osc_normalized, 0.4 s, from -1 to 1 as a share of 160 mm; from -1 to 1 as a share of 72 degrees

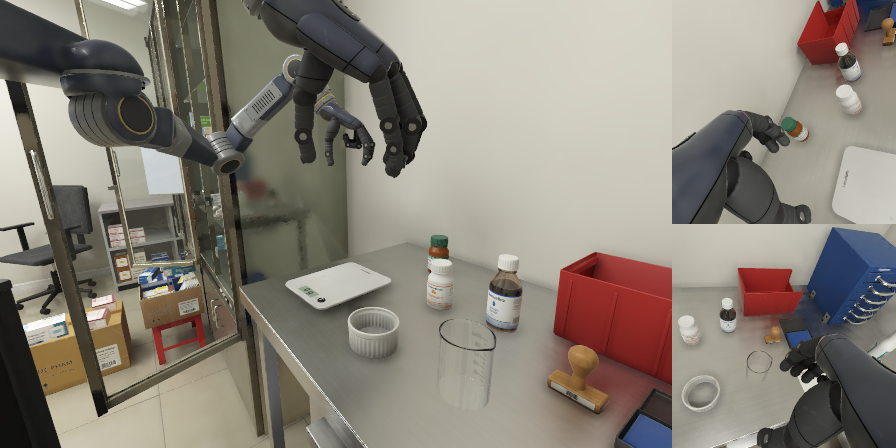R 538 34 337, -12 33 -94, 99 12 -9, 68, tips 15 6 125, 21 88 126, 4 90 125, -12 89 122, -28 91 109. L 456 482 307, -1 0 -100, -100 -6 1, 68, tips 15 -6 124, 24 -88 125, 6 -89 125, -10 -40 66, -21 -39 60. Camera 591 -276 344, -21 95 -25, 98 21 -3

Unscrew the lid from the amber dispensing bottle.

[-0.024, 0.136, -0.422, 0.318, 0.099, 0.094, -0.27, -0.007, -0.050, 0.001, 0.000, 0.013, 0.001, 0.000, -0.026, 0.000, 0.000, -0.006, 0.000, 0.001, -0.008, 0.003, 0.486, 0.132, -0.340, -0.003, -0.002, 0.047, -0.23, 0.000, -0.019, 0.000, 0.000, 0.003, 0.000, 0.000, 0.018, 0.000, 0.001, -0.006, 0.000, 0.000, -0.003, -0.013]
